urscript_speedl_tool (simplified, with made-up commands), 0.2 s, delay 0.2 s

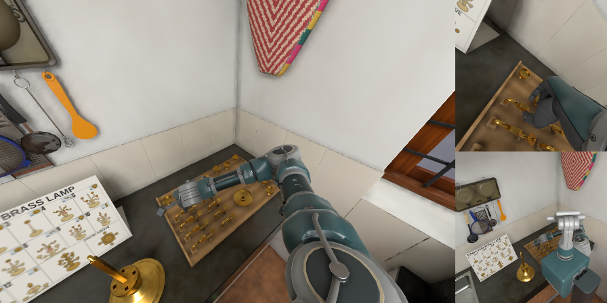R -200 615 382, 0 100 0, -63 0 78, 15, tips 15 25 124, 15 68 125, 6 44 74, -10 41 66, -21 39 60. Base. Head -40 38. Camera 701, 0 62 79, 100 0 0

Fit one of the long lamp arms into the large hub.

speedl(in_tool([-0.001, 0.002, 0.035, 0.01, 0.01, 0.04]), a=5)
rq_move(238)
set_thumb([0.001, 0.013, 0.000])
set_index([0.000, -0.007, 0.000])
set_middle([0.000, 0.000, 0.000])
set_ring([0.000, 0.000, 0.000])
set_little([0.000, 0.000, 0.000])
set_base([0.000, 0.000, 0.00])
set_head([0.00, 0.00])
